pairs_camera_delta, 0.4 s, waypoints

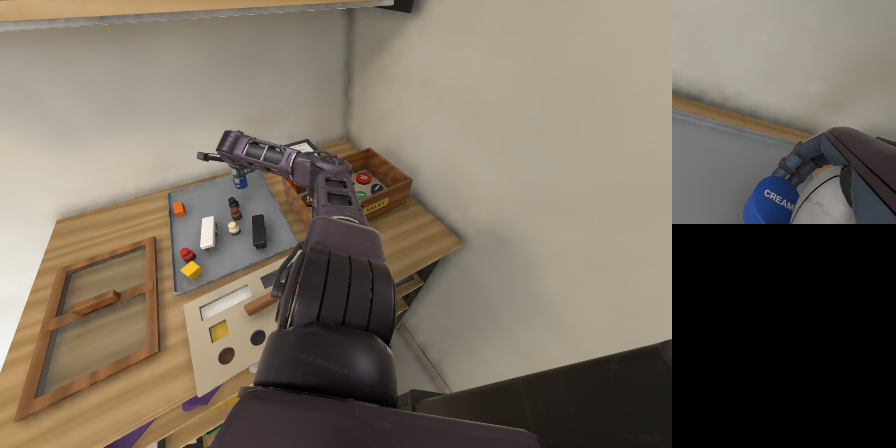R -313 -146 731, -25 65 72, -8 -75 65, 36, tips 12 13 104, 20 61 105, 5 62 105, -9 35 48, -18 34 43. Base. Head -83 49. Camera 525, 0 -66 -75

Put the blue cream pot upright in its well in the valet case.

position x=+33 y=+4 z=-19 rotation rx=-0.2 ry=+0.5 rz=+0.2 grip=-15 thumb thumb_x=+1 thumb_y=+14 thumb_z=-2 index index_x=-1 index_y=-7 index_z=-1 middle middle_x=+0 middle_y=-8 middle_z=-2 ring ring_x=+0 ring_y=+0 ring_z=+0 little little_x=+0 little_y=+0 little_z=+0 | base forward=+0 left=+0 turn_left=+0.0
